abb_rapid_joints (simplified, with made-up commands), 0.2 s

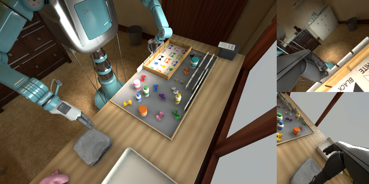R joints -8 64 1 101 62 -47 0, 418 -458 213, 0 0 -100, 99 17 0, 96, tips 15 -12 123, 21 106 124, 4 106 125. L joints 46 37 -75 71 79 -96 -148, 329 290 72, 0 0 -100, 100 1 0, 0, tips 15 -40 124, 22 -54 125, 4 -55 125. Torso joints 424. Base. Camera 807 -487 763, -39 44 -81, 81 59 -7
T_ROB_R: MoveAbsJ [-8.3,63.6,1.0,101.0,62.4,-47.3,-0.2], v10, fine, tool0;
T_ROB_R: g_MoveTo 96.0;
T_ROB_R: Set_thumb [15.0,-12.0,123.1];
T_ROB_R: Set_index [21.2,105.6,124.2];
T_ROB_R: Set_middle [4.1,106.3,125.3];
T_ROB_L: MoveAbsJ [45.8,36.8,-74.8,70.6,79.3,-95.6,-147.5], v10, fine, tool0;
T_ROB_L: g_MoveTo 0.0;
T_ROB_L: Set_thumb [15.1,-39.8,123.5];
T_ROB_L: Set_index [21.6,-53.9,125.5];
T_ROB_L: Set_middle [4.3,-54.8,125.0];
Set_torso [423.6];
Set_base [0.0,0.0,0.0];

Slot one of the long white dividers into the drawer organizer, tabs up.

T_ROB_L: MoveAbsJ [46.8,39.2,-73.8,75.6,80.5,-97.9,-144.9], v150, fine, tool0;
T_ROB_L: g_MoveTo 0.4;
T_ROB_L: Set_thumb [17.1,-58.7,116.1];
T_ROB_L: Set_index [20.0,-40.5,119.6];
T_ROB_L: Set_middle [4.9,-46.8,121.9];
Set_base [0.0,0.1,0.0];
